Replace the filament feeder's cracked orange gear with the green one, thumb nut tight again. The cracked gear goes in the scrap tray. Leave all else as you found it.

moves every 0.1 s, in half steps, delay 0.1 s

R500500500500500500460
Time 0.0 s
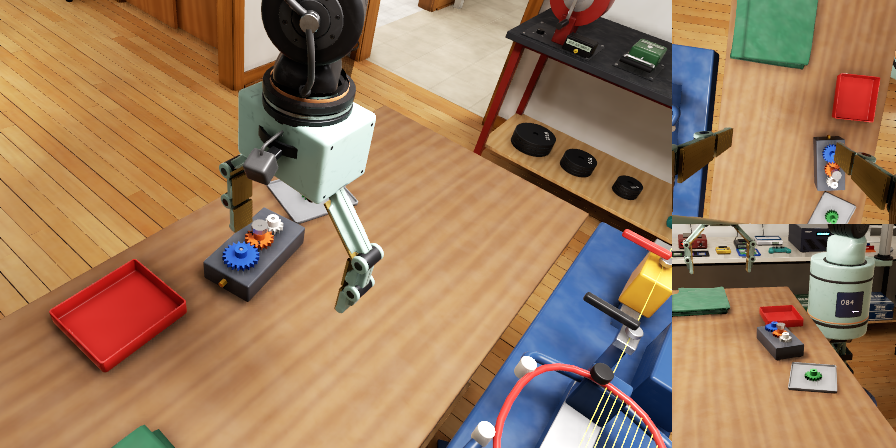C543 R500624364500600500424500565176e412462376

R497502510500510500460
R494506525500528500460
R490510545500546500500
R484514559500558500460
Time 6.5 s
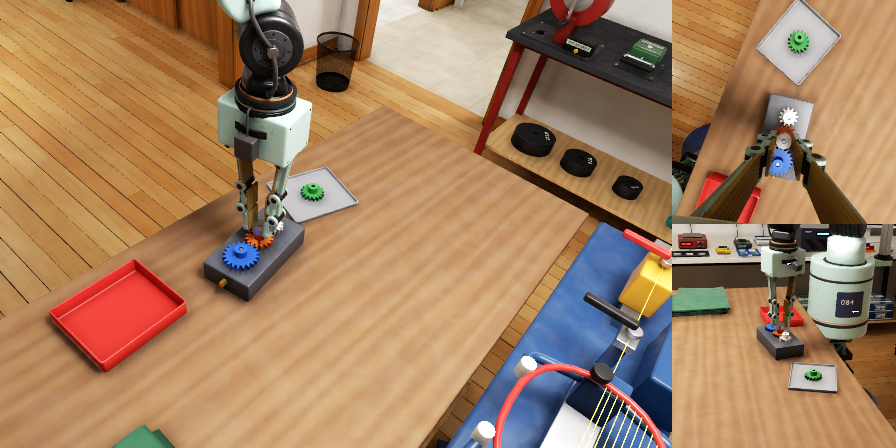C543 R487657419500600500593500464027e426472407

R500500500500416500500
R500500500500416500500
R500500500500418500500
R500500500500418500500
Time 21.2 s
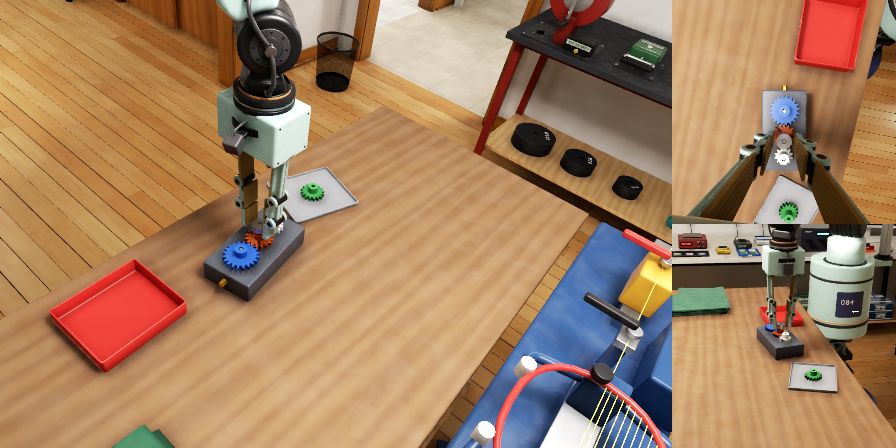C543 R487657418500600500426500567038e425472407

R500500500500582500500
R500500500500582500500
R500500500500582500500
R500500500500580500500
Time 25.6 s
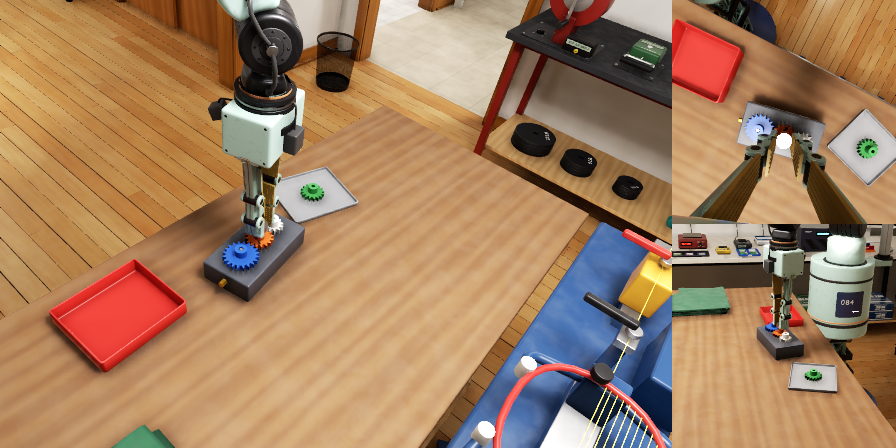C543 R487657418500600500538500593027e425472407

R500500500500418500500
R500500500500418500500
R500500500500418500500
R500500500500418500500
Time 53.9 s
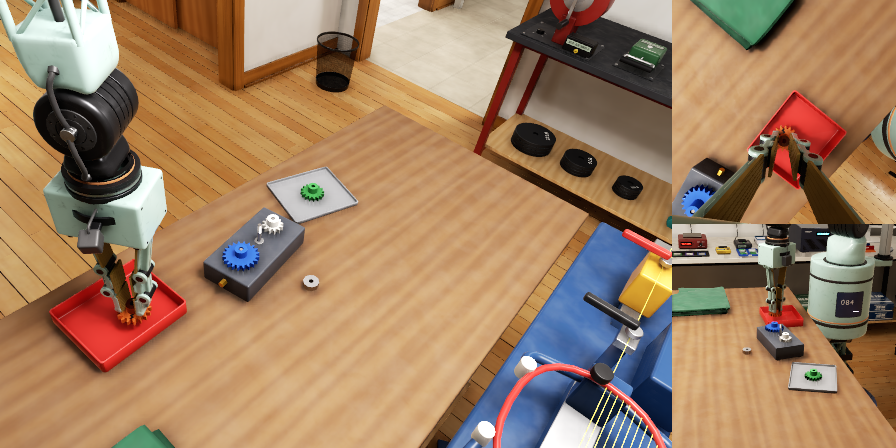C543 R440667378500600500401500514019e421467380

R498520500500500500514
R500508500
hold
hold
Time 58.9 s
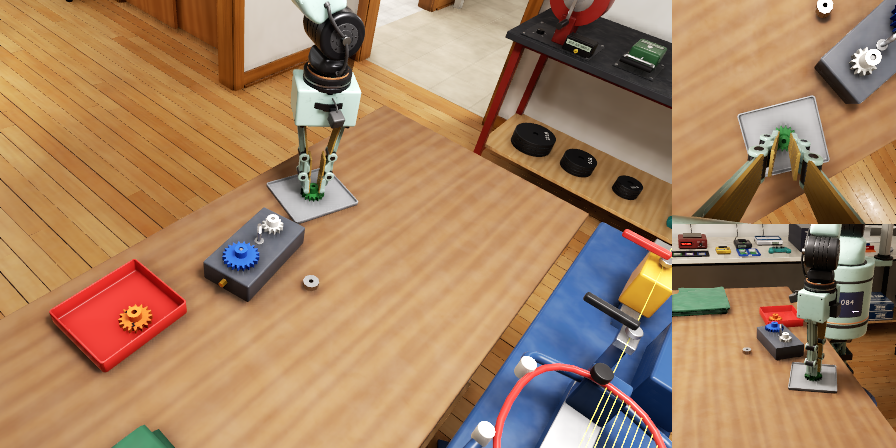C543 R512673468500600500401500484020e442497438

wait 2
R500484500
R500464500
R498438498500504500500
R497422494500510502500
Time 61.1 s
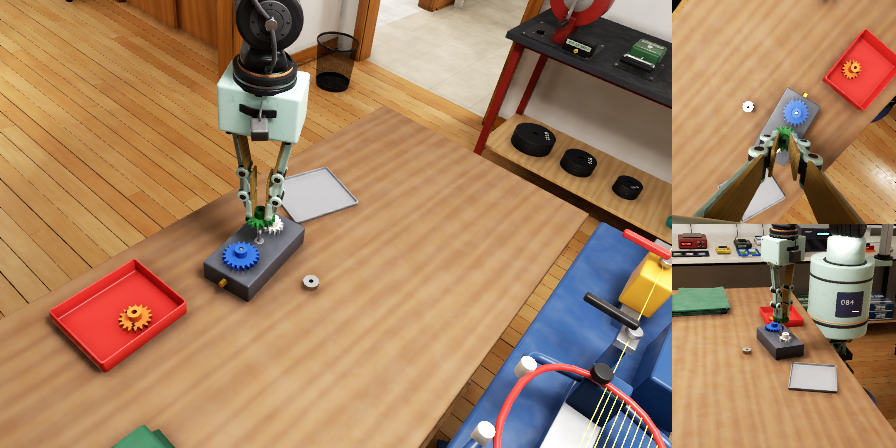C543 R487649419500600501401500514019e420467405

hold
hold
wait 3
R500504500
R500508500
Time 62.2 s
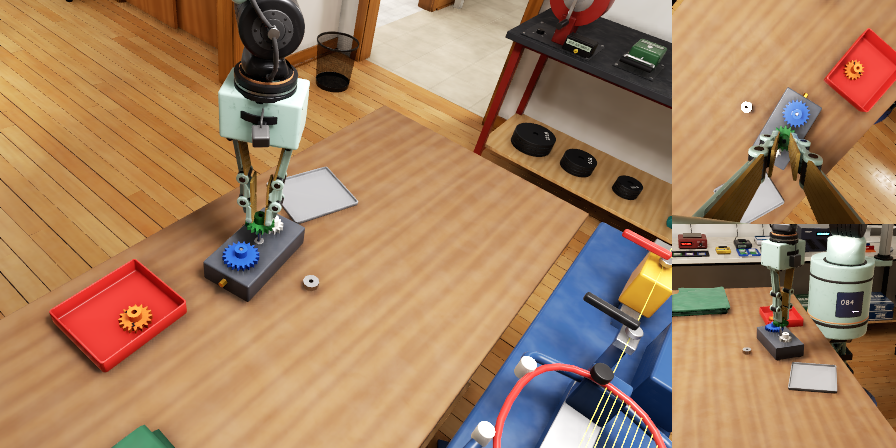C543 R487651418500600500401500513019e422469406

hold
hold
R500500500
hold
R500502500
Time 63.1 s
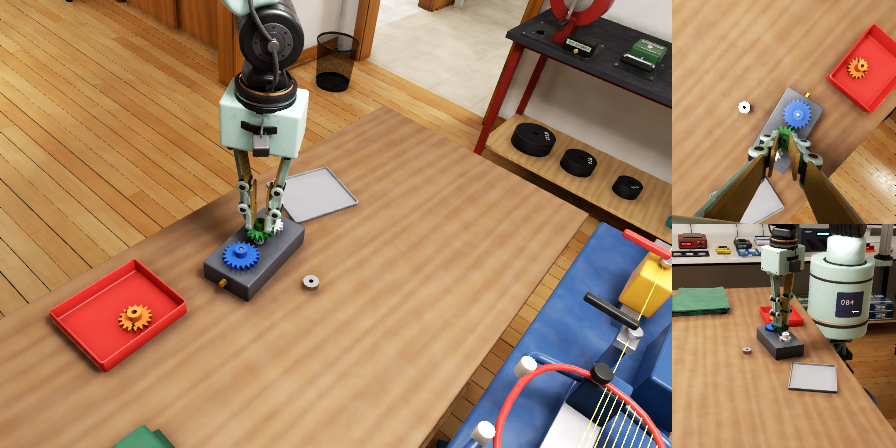C543 R487656418500600500401500513019e424471407

R500520500
R500516500
R500514500
R500512500
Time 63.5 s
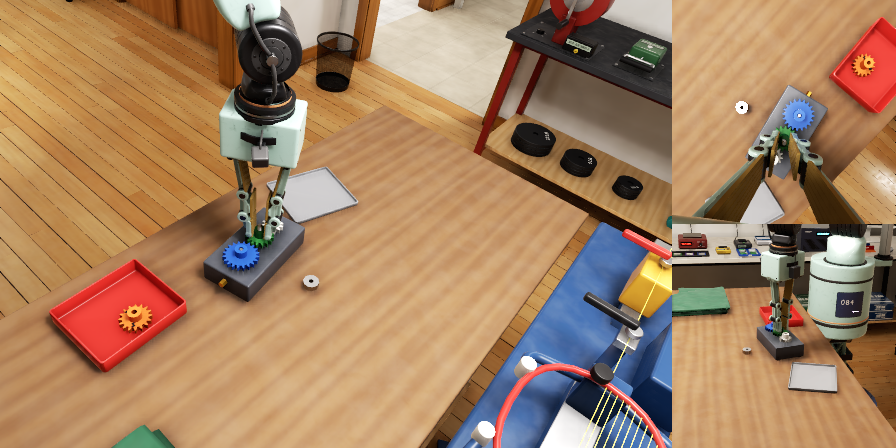C543 R487660418500600500401500513019e428474407

R500508500
hold
hold
R500504500500500500511
hold
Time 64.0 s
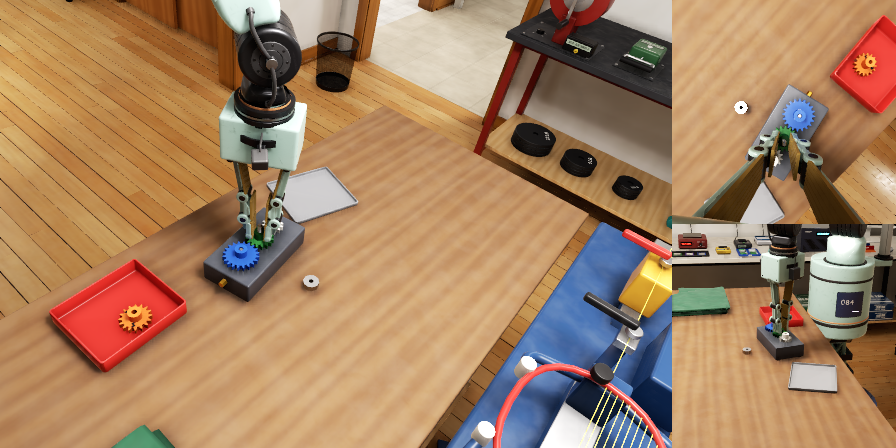C543 R487661418500600500401500513019e428474407

hold
hold
hold
hold
R500494500
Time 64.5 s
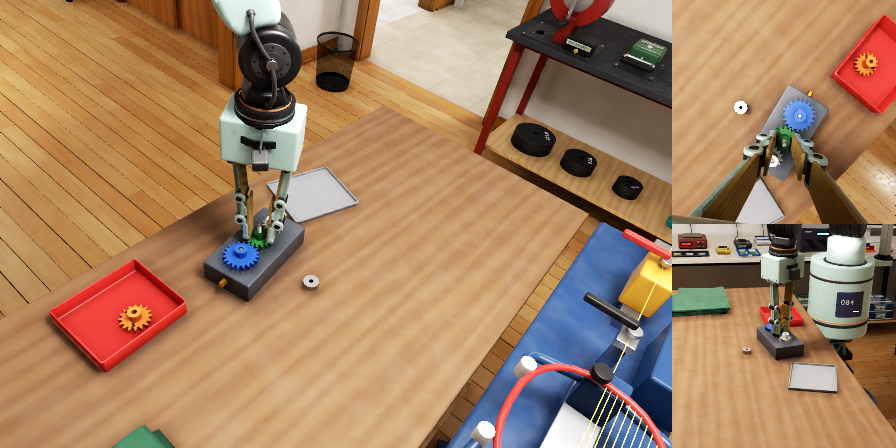C543 R487662418500600500401500513031e429475407

R500480500
R500466500
R500456500
R509460495500486500513
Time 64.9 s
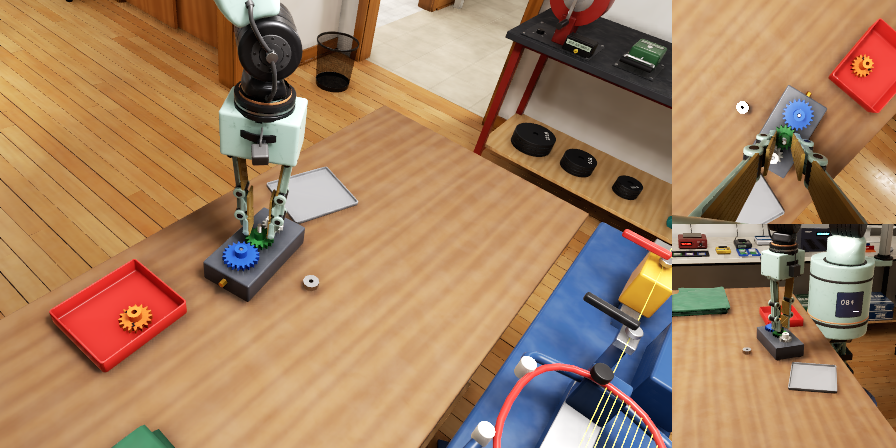C543 R487658418500600500401500513031e426472407

R526470484500460502500
R541482476500440502500
R547492470500430502500
R549498471500428500500
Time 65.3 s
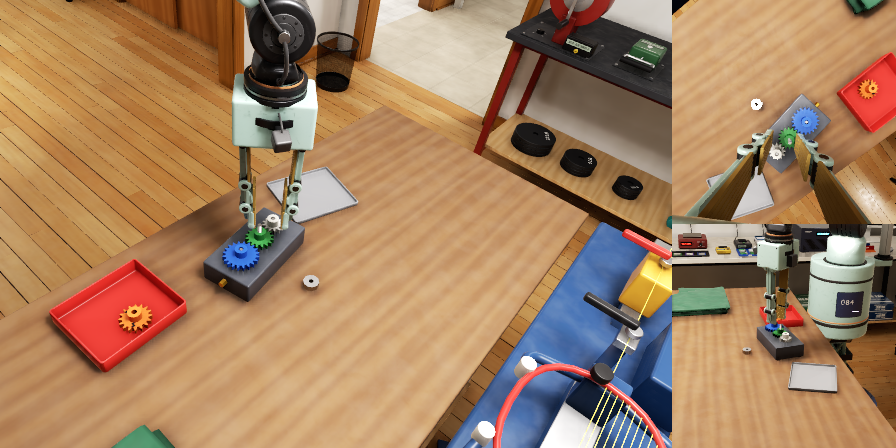C543 R492651416500600500401500487044e424470404

R553500471500430498500
R551502469500430498500
R549502469500428498500
R547512472500434498500
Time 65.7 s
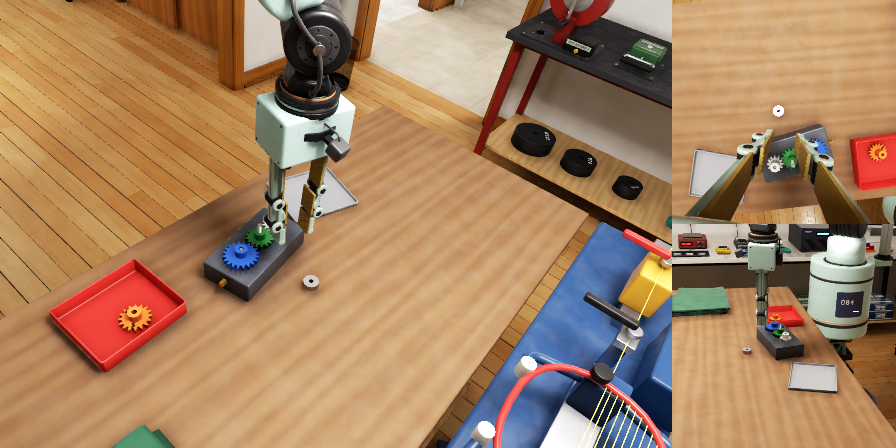C543 R502650409499600500421500438044e429474400

R543528474498448498500
R532548481498466498500
R517566490498484498500
R506568497
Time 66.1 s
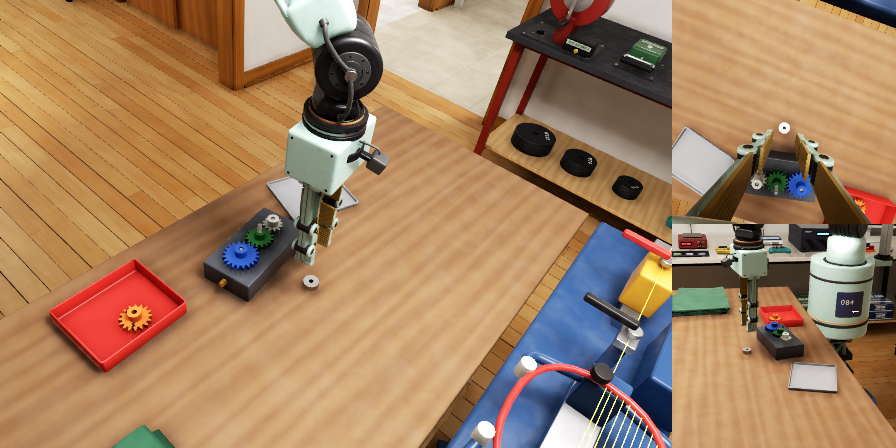C543 R511654404499600500450500414044e437481397

R500554500
R498530500500502496500
hold
hold
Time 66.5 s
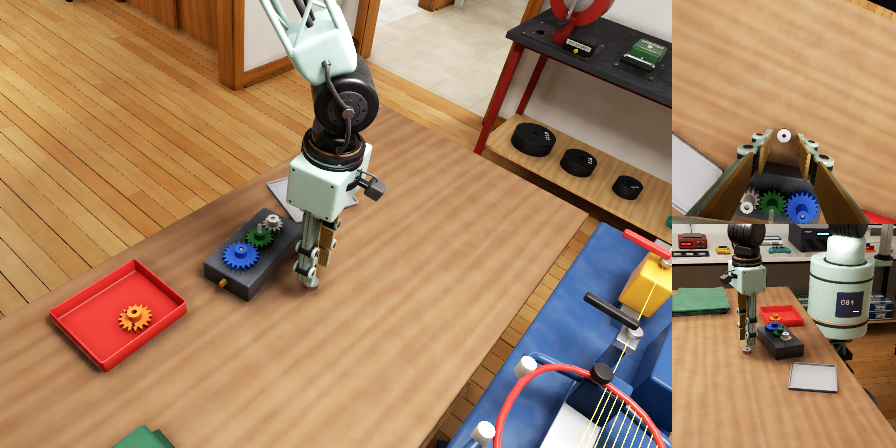C543 R512668403499600500453500412044e444487398

hold
hold
hold
hold
hold
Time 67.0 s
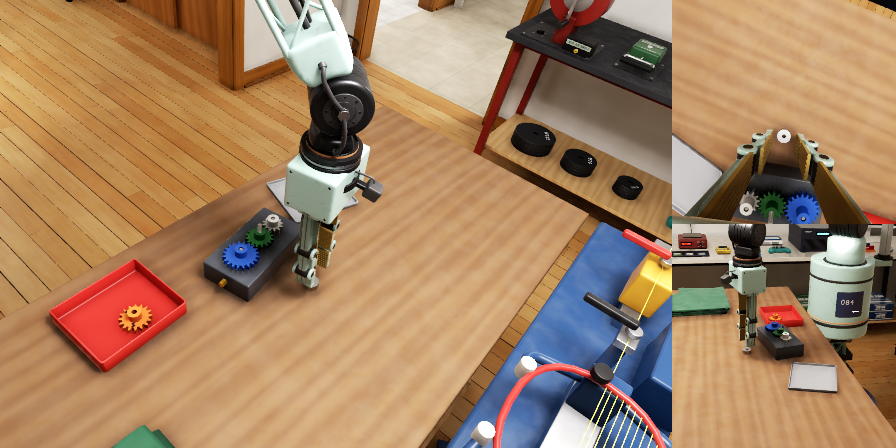C543 R512668403500600500453500412044e443487397

R500512500500500500496
R500526500
R502534500
R500530500
R500524500
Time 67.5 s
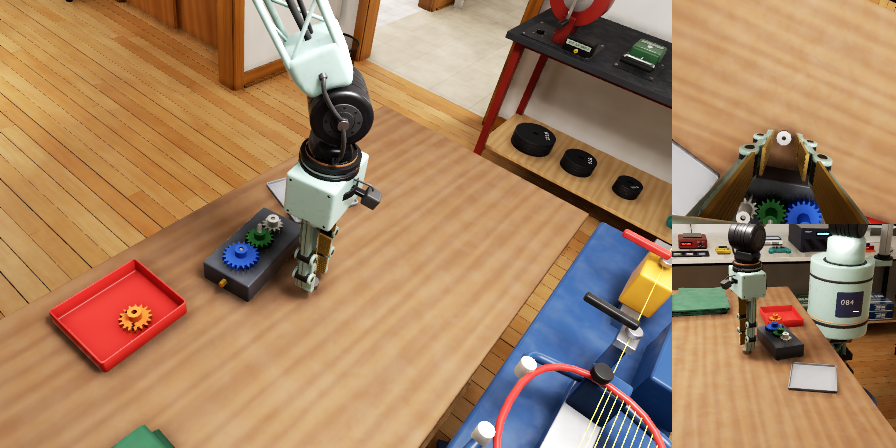C543 R512672403500600500453500412040e446490398

R500516500
R500506500
R500502500
hold
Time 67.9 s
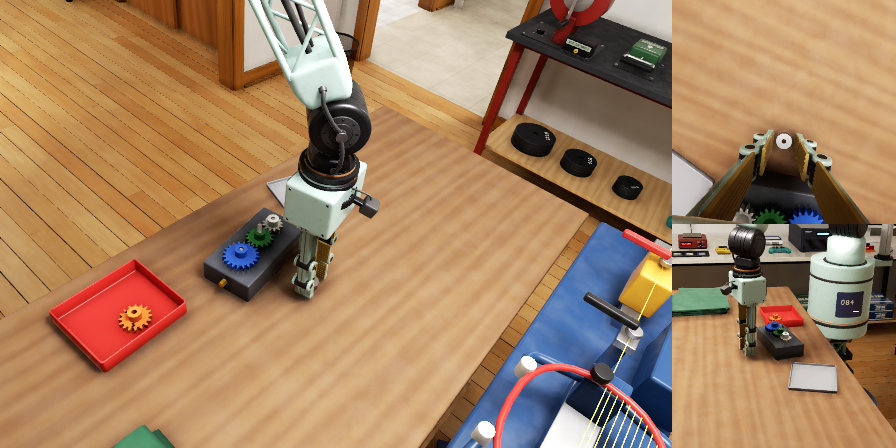C543 R512676403500600500453500412040e448492398

R500500500500500500460
hold
hold
hold
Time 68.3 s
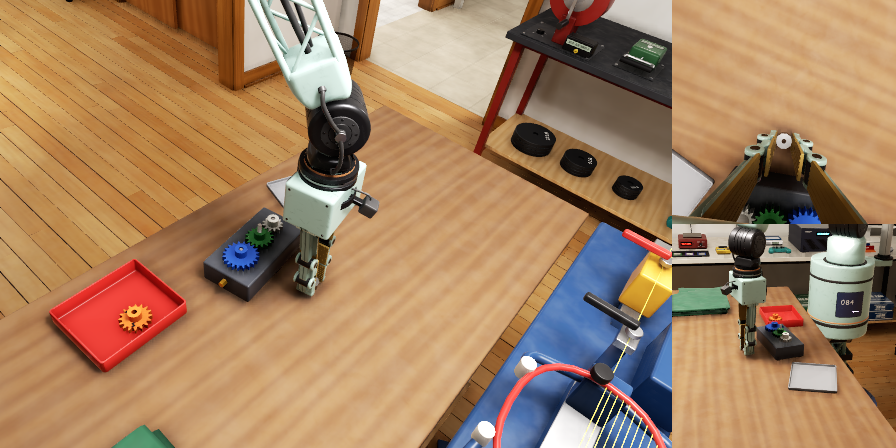C543 R512676403500600500453500412027e448492398

hold
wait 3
R500484500
R500464500500498500500
R500436500500490500500
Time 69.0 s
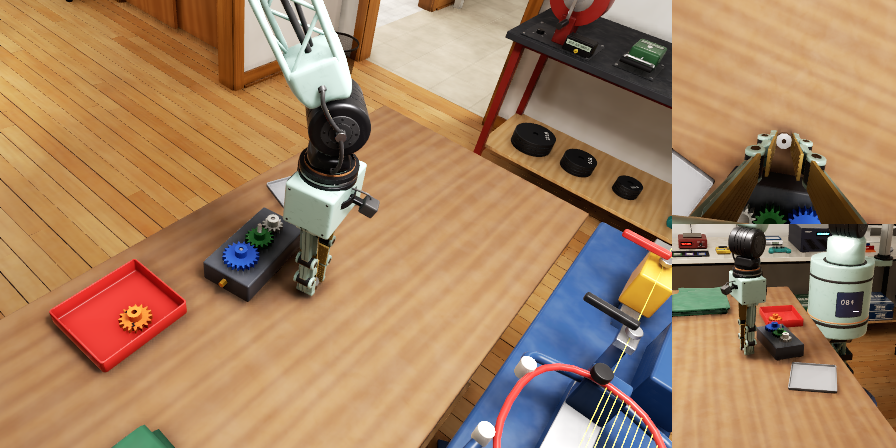C543 R512675403500600500453500412027e447492398

R500420502500482500500
R494410503500476502500
R485412509500474502500
R466432521500476502500
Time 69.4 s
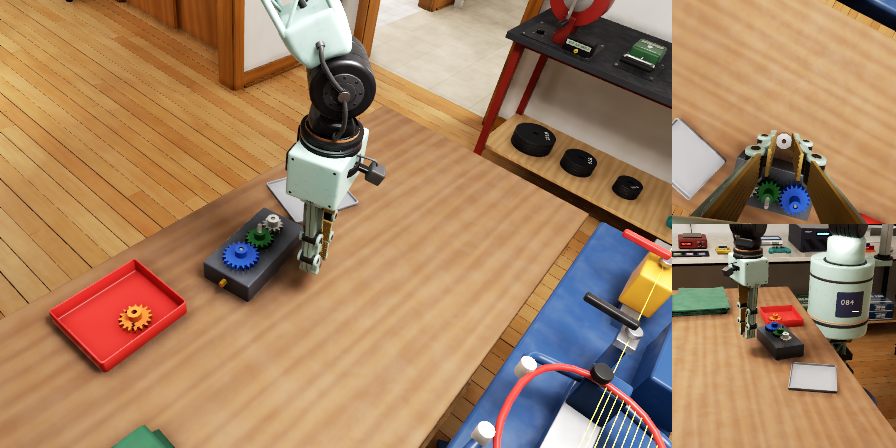C543 R512659404501600500463500407027e438482397

R442456535500476502500
R425482547500474502500
R417496550500474502500
R425504545500480504500
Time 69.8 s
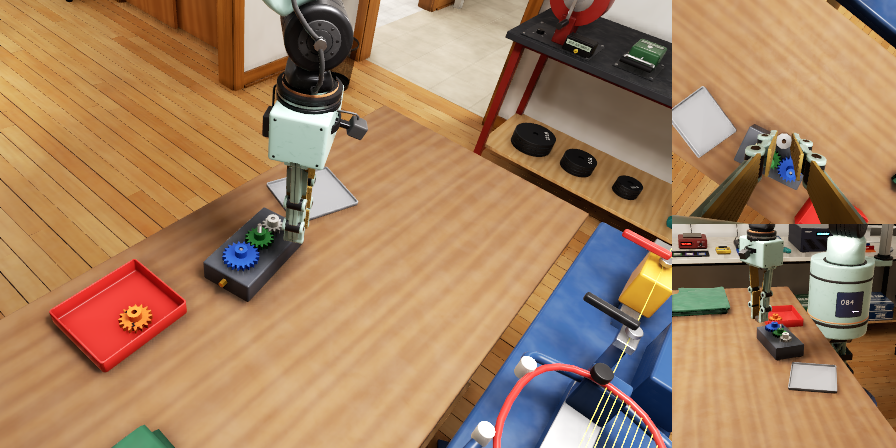C543 R501648410501600500482500402027e426472401

R440506536502486504500
R462514522
R481518510502498504500
R496514504
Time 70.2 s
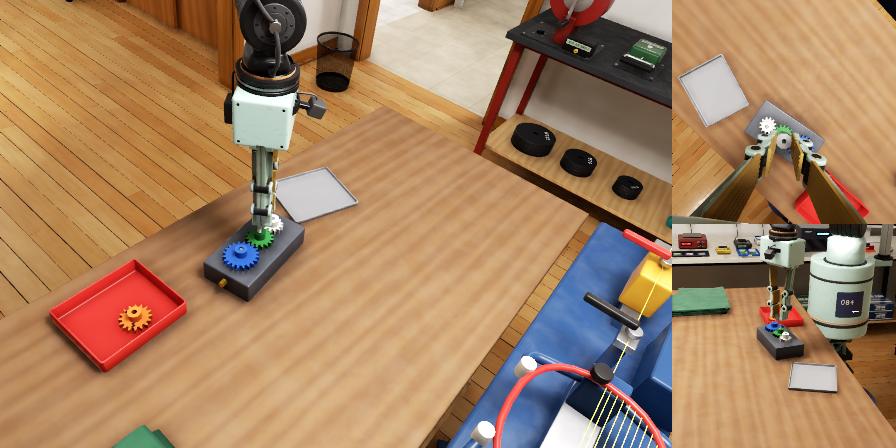C543 R488649418501600499493500400027e421468406

hold
hold
hold
hold
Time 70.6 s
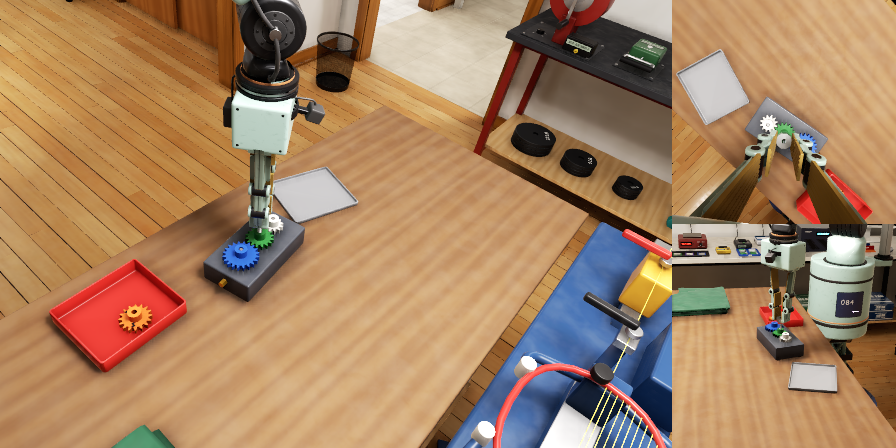C543 R487651419500600500493500400027e422469406

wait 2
R498504500
R498508500
R500510500
R500510500
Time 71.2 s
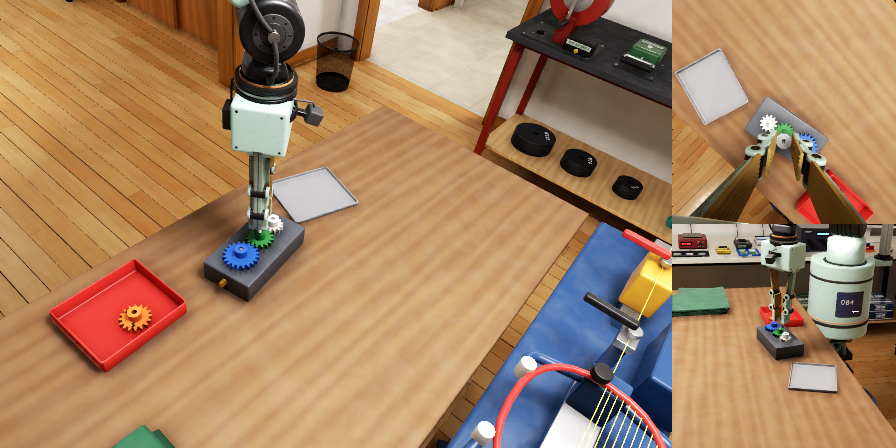C543 R487653419500600500493500400027e423470406

R500510500
R500512500
R500512500
R502512500
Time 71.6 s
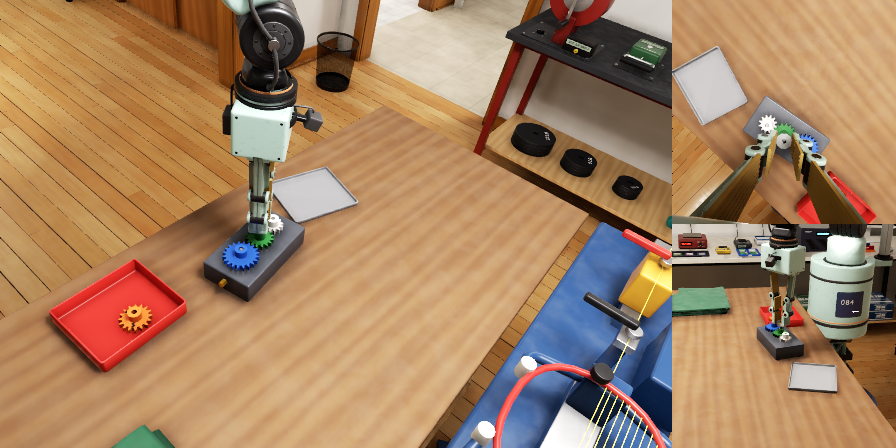C543 R487655419500600500493500400027e424471407

hold
R500502500
hold
hold
R500502500500534498500
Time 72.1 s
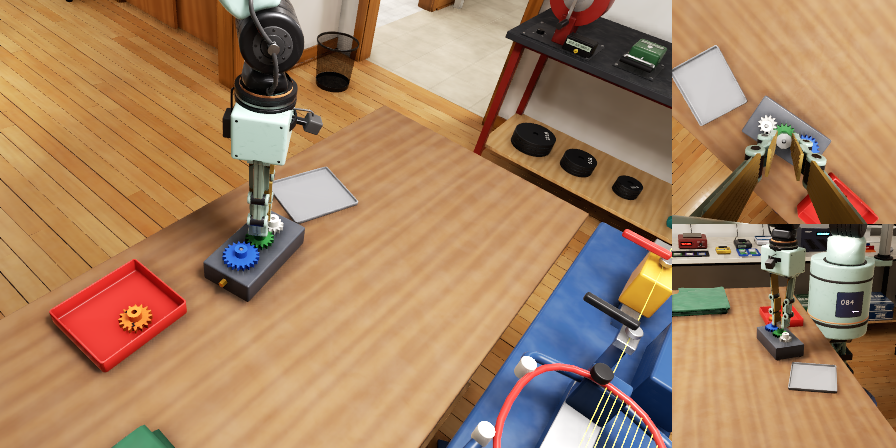C543 R487656419500600500493500400027e425472407

R500502500500568498500
R500502500500582500500
R502502500500582500500
R500502500500582500500
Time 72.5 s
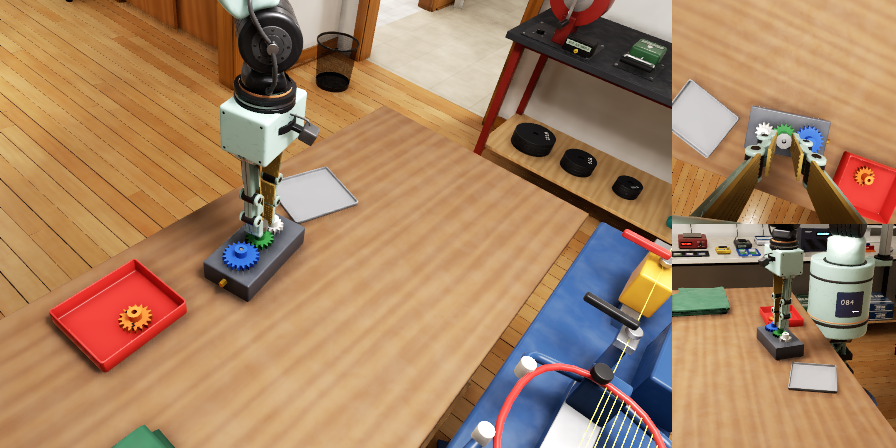C543 R487656419500600500448500415027e425472407

R500502500500580500500
R500502500500580500500
R500502500500582500500
R500502500500582500500
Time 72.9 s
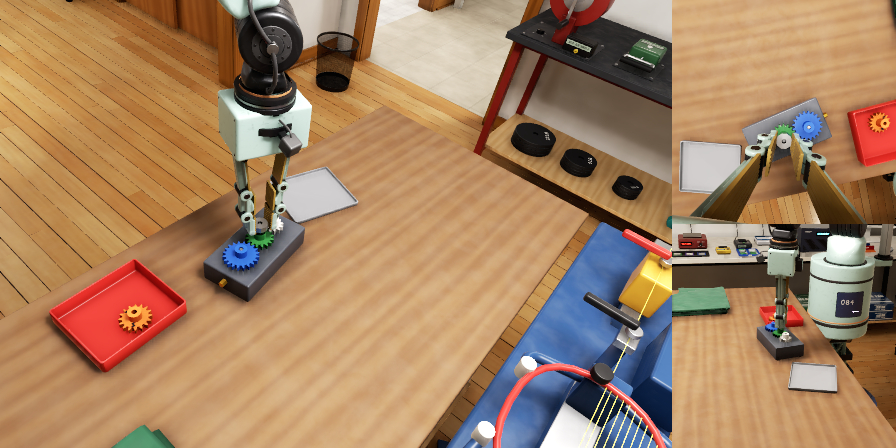C543 R487656419500600500412500453027e425472407

R500502500500582500500
R500502500500582500500
R500502500500582500500
R500502500500580500500
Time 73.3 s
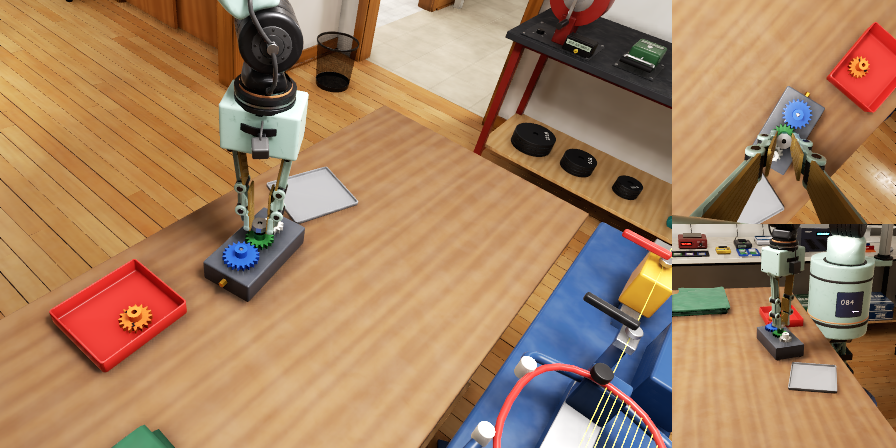C543 R487656419500600500402500521027e425472407

R500502500500580500500
R500502500500582500500
R500502500500582500500
R500502500500582500500
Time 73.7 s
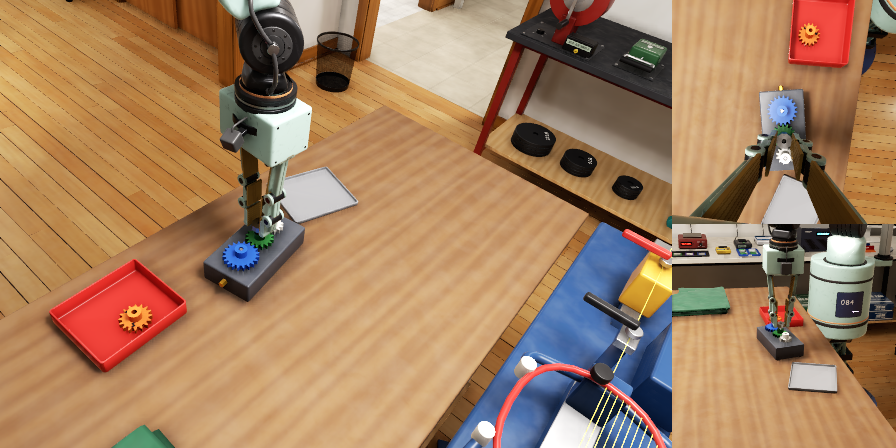C543 R487656419500600500432500573027e425472407

R500500500500582500500
R500500500500582500500
R500500500500580500500
R500500500500582500500
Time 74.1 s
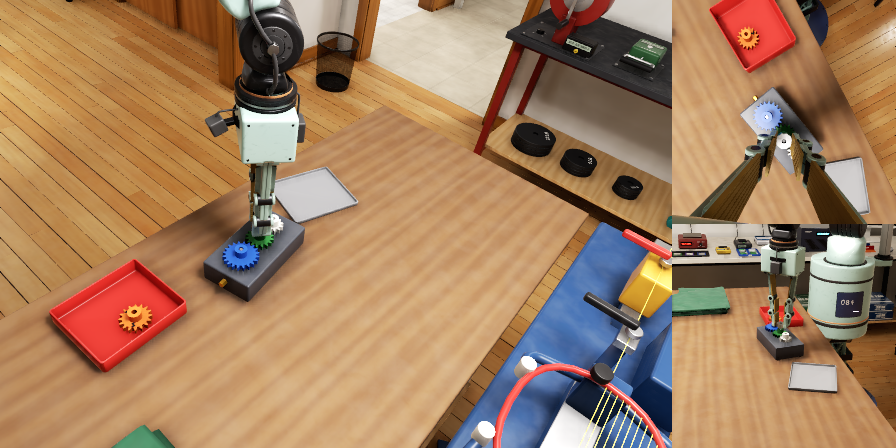C543 R487656419500600500486500599027e425472407

R500500500500582500500
R500500500500580500500
R500500500500580500500
R500500500500580500500
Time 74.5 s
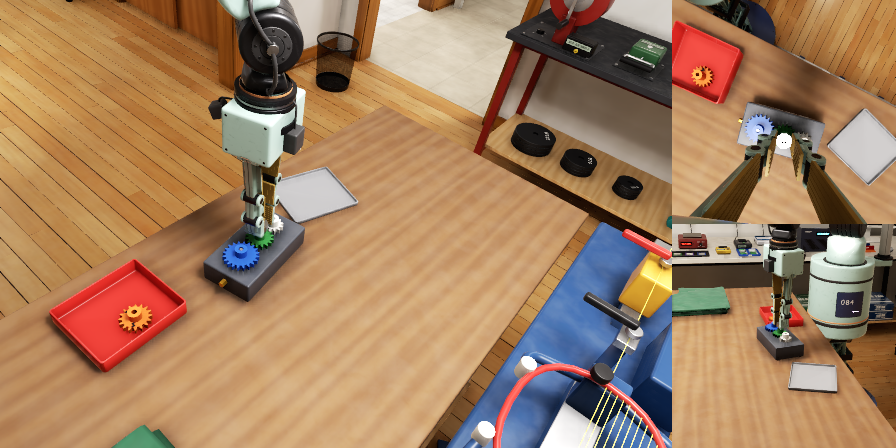C543 R487656419500600500545500589027e425472407

R500500500500580500500
R500500500500582500500
R500500500500582500500
R500500500500582500500
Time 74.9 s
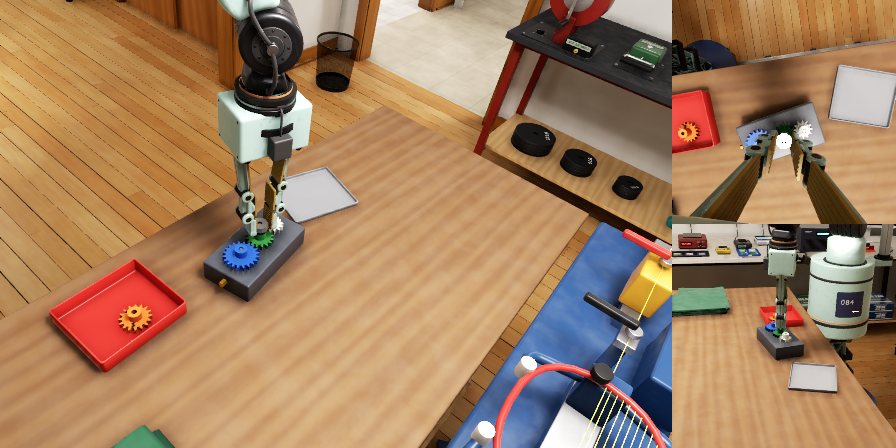C543 R487656418500600500588500547027e425472407

R500500500500580500500
R500500500500580500500
R500500500500582500500
R500500500500582500500
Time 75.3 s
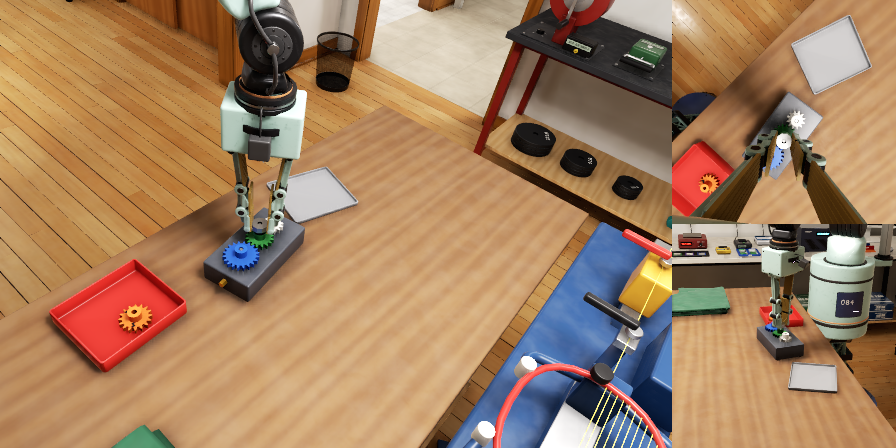C543 R487656418500600500599500488027e425472407

R500500500500580500500
R500500500500580500500
R500500500500582500500
R500500500500582500500
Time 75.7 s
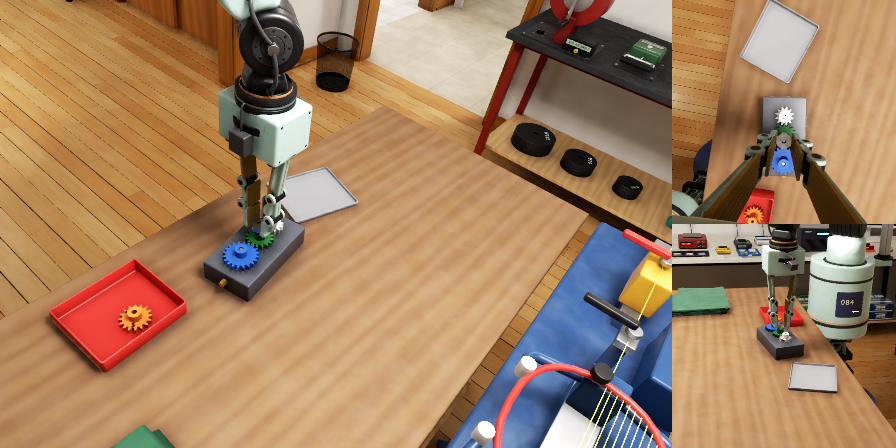C543 R487656419500600500574500433027e425472407

R500500500500572500500
R500500500500540500500
hold
R500500500500502500500
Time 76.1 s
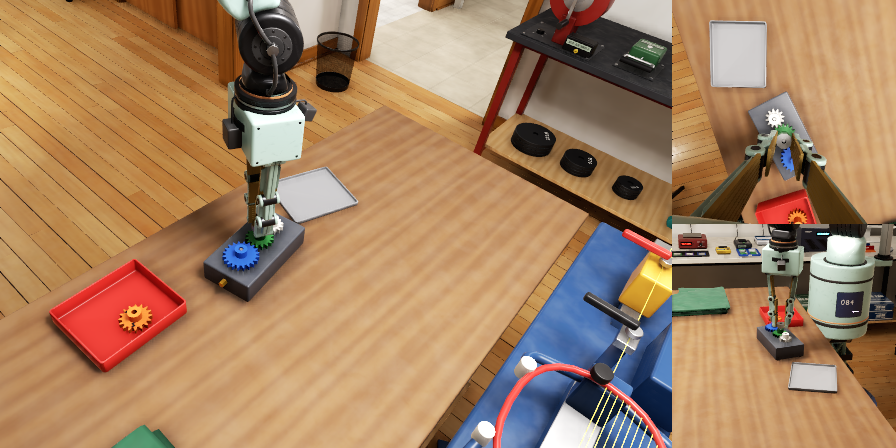C543 R487656418500600500541500409027e425472407

hold
hold
R500500500500500500511
hold
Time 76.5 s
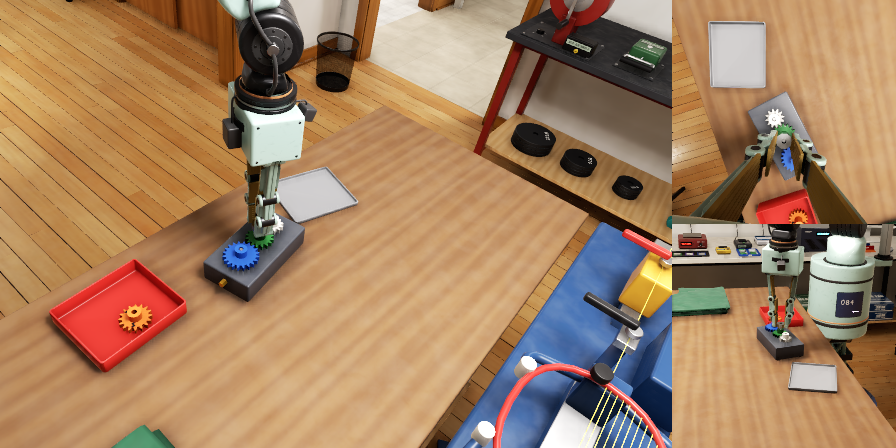C543 R487656419500600500541500409027e425472407

hold
hold
hold
hold
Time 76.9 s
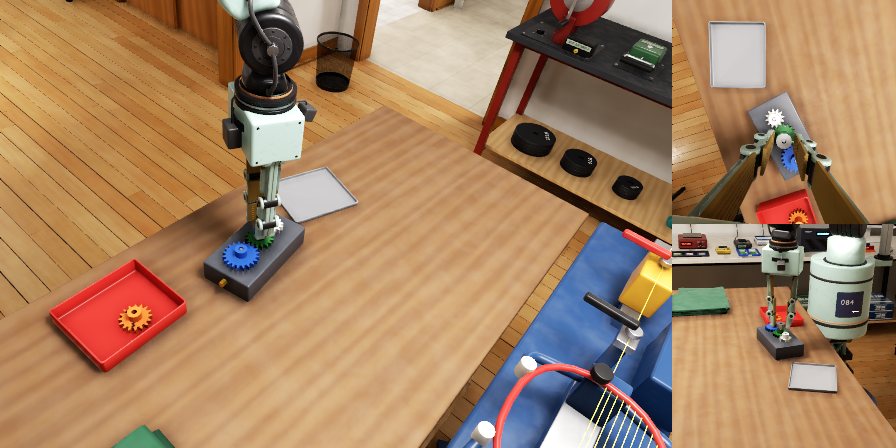C543 R487656418500600500541500409038e425472407

R500500500500490500500
R500500500500460500500
R500500500500432500500
R500500500500418500500
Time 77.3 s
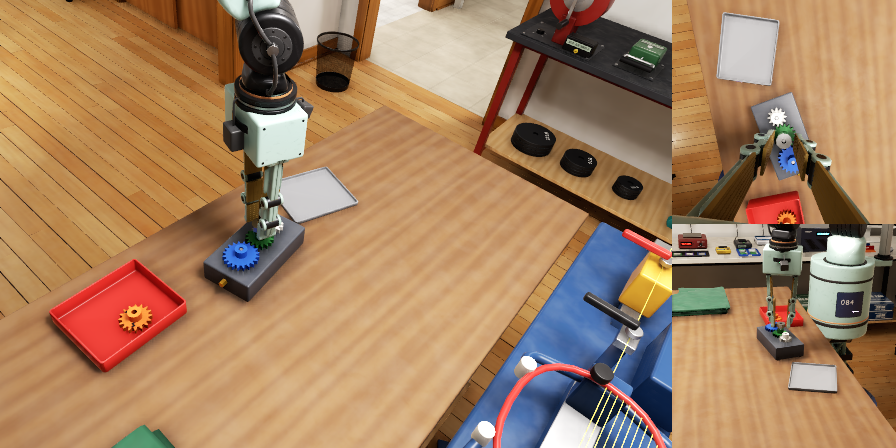C543 R487656418500600500558500418038e425472407

R500500500500418500500
R500500500500418500500
R500500500500418500500
R500500500500418500500
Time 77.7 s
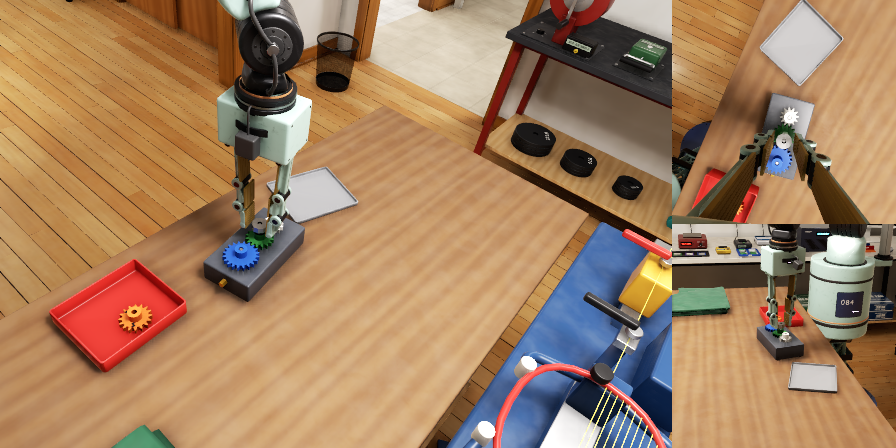C543 R487656418500600500595500467038e425472407

R500500500500418500500
R500500500500420500500
R500500500500420500500
R500500500500418500500
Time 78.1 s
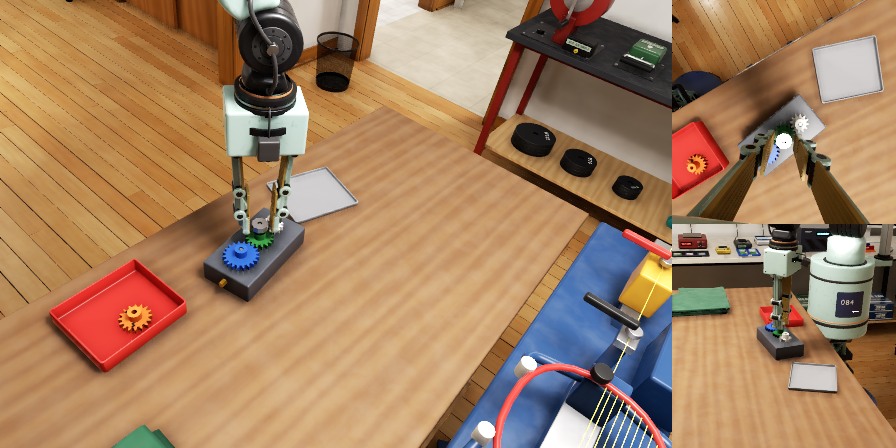C543 R487656418500600500596500528038e425472407

R500500500500418500500
R500500500500418500500
R500500500500418500500
R500500500500418500500
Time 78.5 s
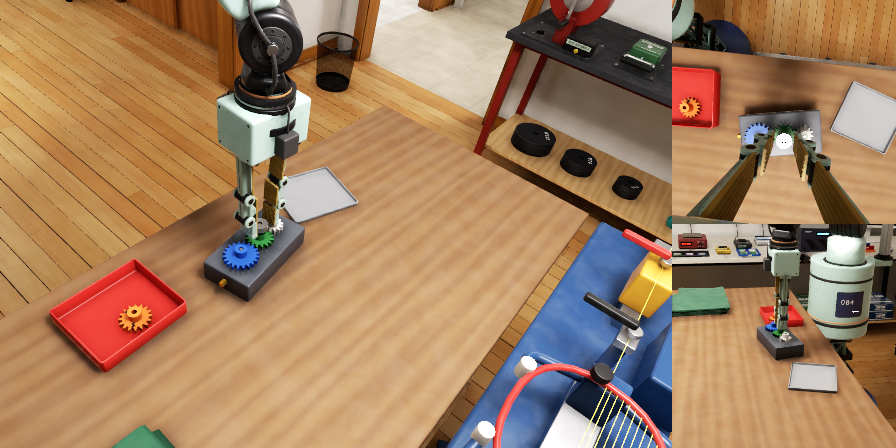C543 R487656418500600500562500578038e425472407

R500500500500420500500
R500500500500420500500
R500500500500418500500
R500500500500418500500
